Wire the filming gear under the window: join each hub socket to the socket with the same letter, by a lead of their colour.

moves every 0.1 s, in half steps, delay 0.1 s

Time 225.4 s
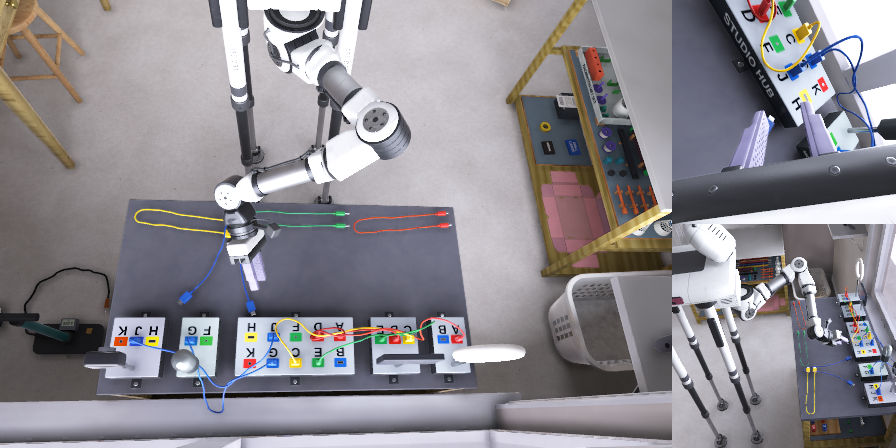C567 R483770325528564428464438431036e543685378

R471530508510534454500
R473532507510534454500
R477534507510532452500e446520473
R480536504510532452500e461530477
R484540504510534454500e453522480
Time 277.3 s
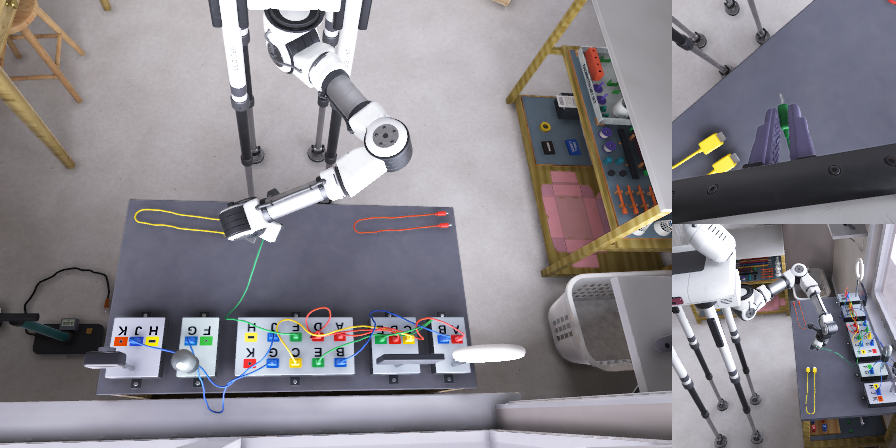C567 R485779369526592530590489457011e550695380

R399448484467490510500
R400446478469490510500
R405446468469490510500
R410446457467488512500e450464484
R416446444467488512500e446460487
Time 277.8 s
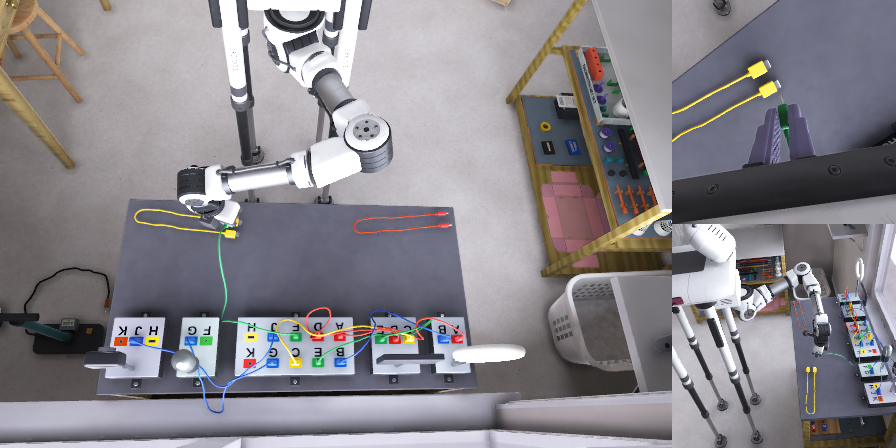C567 R459765362515599504595486470011e537687375

R425450431467490510500
R439460415467490510500
R453470401467490510500e469484494
R472484393467490510500e477492495
R488502389467490510500e489504495
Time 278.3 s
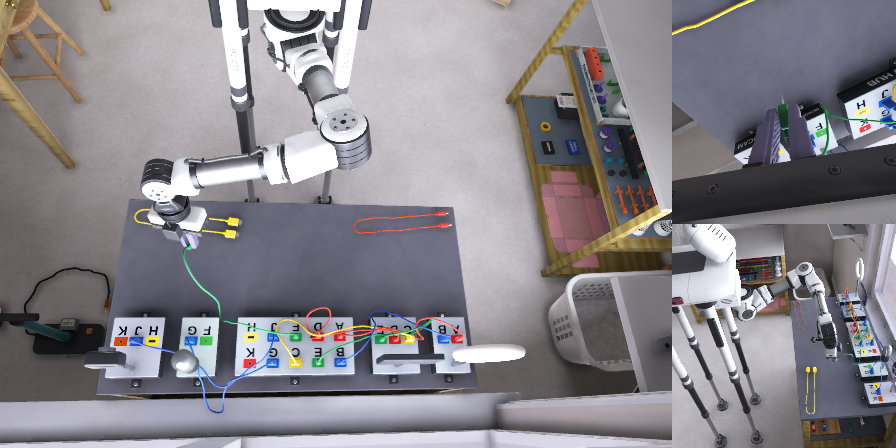C567 R444755339507597475598489484011e526681372

R504520387467490510500e497516494
R518532389467490508500e507524495
R527542394467490508500e516532496
R534548399465490510500e518538496
R537554407467490510500e518544496
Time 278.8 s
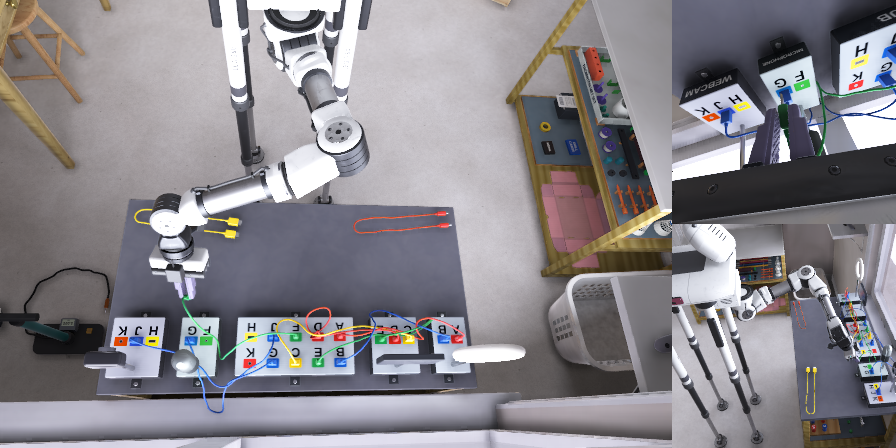C567 R447763310502585448600495496011e527688371

R538558419471492508500e516546496
R532558437478494505500
R523554459484496504500
R514542480
R507528491
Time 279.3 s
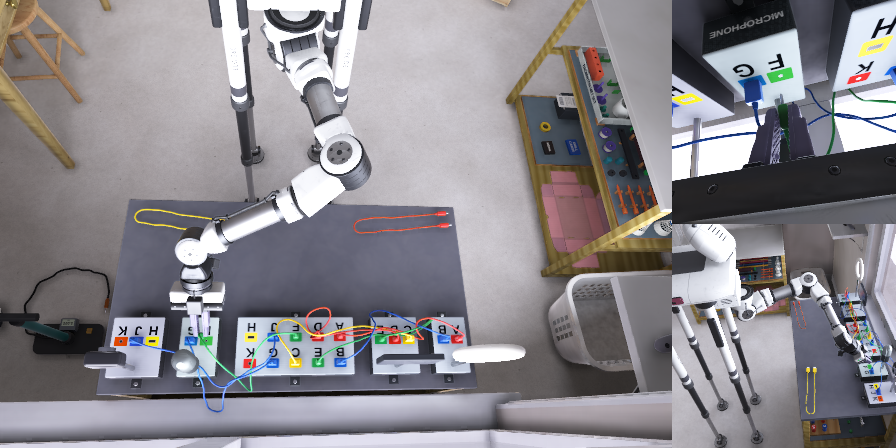C567 R454776295501575434600500502011e529699369

R502514498
R500508500500500500500
hold
hold
hold
R500504502
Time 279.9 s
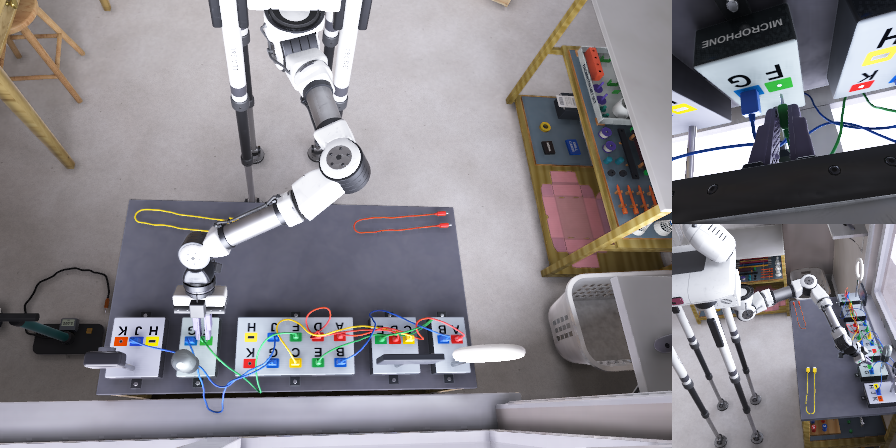C567 R454778294501575434600500502011e529701369

R501510504
R500512502e496500499
R500512500
R500512500
R500516500
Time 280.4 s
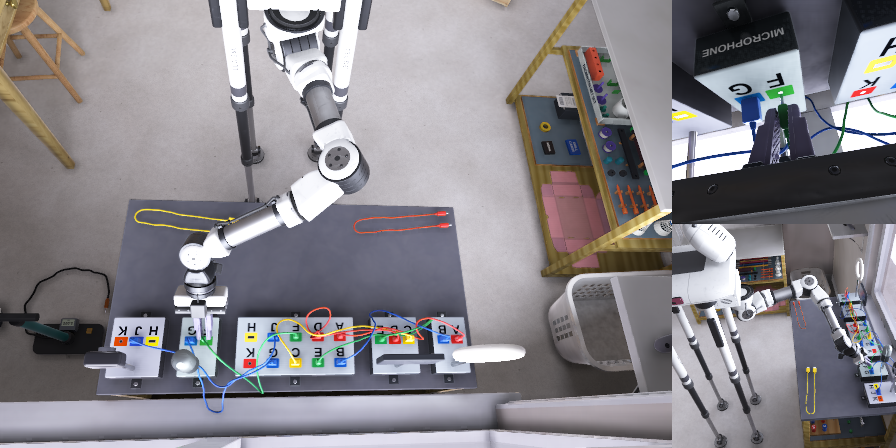C567 R454781295501575434600500502011e529702369

R500516500
R500520502
R500524502
R500528502
R500534502
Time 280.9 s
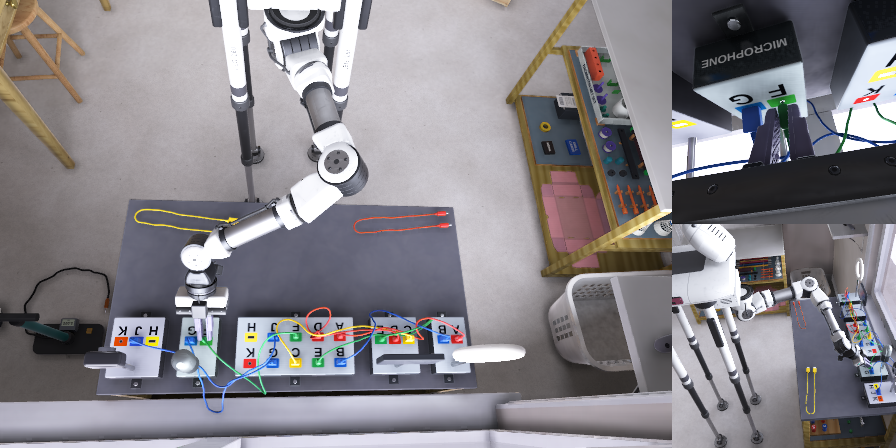C567 R454784295501574432600500502011e528705369

R500536502
R500534502e492510497
R500532502
R500520502
R500506502
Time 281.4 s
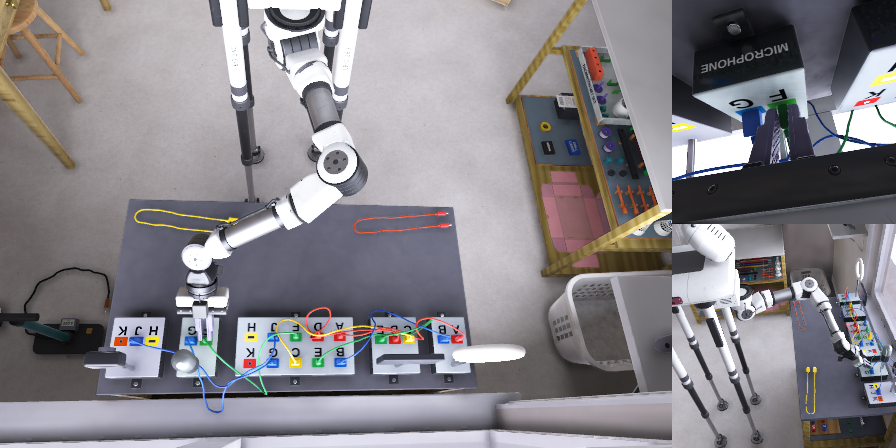C567 R454785295501573432600500502011e528705369

R500500502
R500496502
hold
hold
R500500500500500500500
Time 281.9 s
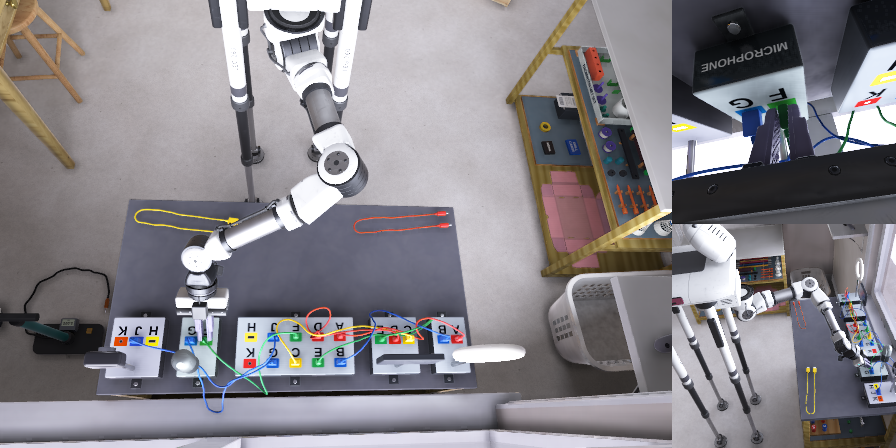C567 R454784294501575433600500502011e529705369

hold
hold
hold
R500500500500500500510
R500500500500500500507
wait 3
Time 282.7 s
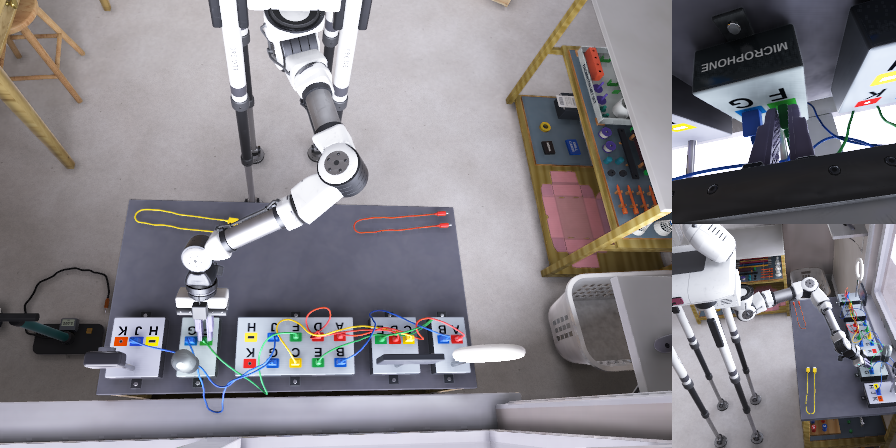C567 R454784294501575433600500502020e529705369

hold
R500496502
R501488506
R502476514502500498500
R509460523505502495500
